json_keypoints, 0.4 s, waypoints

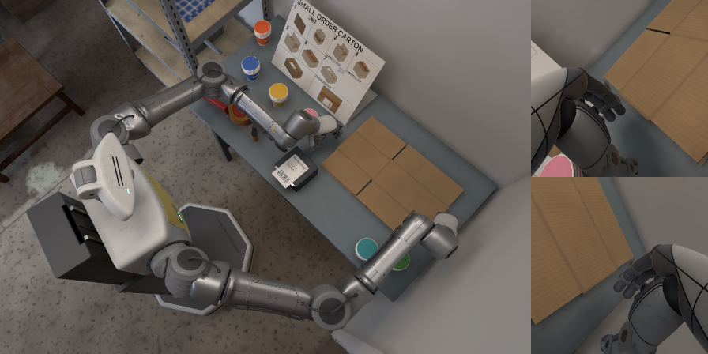R 792 -542 118, 6 -32 -95, 86 50 -11, 58, tips 13 14 134, 25 88 135, 7 88 135, -11 89 131. L 714 -50 74, 0 -1 -100, -99 11 0, 59, tips 13 -13 134, 25 -88 136, 6 -89 135, -11 -89 131. Base. Camera 283 -457 1374, 12 30 -95, 83 -55 -7
{"right": {"points": [784.6, -504.4, 231.2, 758.1, -562.0, 122.0, 825.2, -522.5, 113.0], "thumb": [12.6, 13.8, 133.8], "index": [24.7, 88.4, 135.3], "middle": [6.5, 88.4, 135.3], "ring": [-11.2, 89.2, 131.3]}, "left": {"points": [714.1, -49.3, 194.3, 674.6, -45.6, 74.4, 753.0, -54.3, 74.2], "thumb": [12.5, -13.4, 133.8], "index": [24.7, -88.5, 135.5], "middle": [6.3, -88.6, 135.3], "ring": [-11.2, -89.3, 131.3]}, "base": [0.0, 0.0, 0.000]}

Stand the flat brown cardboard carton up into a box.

{"right": {"points": [796.4, -511.9, 171.5, 770.3, -571.8, 63.4, 837.7, -531.8, 53.8], "thumb": [12.0, 13.4, 133.8], "index": [24.7, 88.6, 135.3], "middle": [6.6, 88.6, 135.3], "ring": [-11.2, 89.0, 131.3]}, "left": {"points": [713.8, -48.2, 169.1, 674.3, -44.6, 49.2, 753.0, -53.3, 49.1], "thumb": [12.6, -13.1, 133.9], "index": [24.7, -88.7, 135.5], "middle": [6.3, -88.8, 135.3], "ring": [-11.3, -90.0, 131.3]}, "base": [-0.1, -0.1, 0.000]}
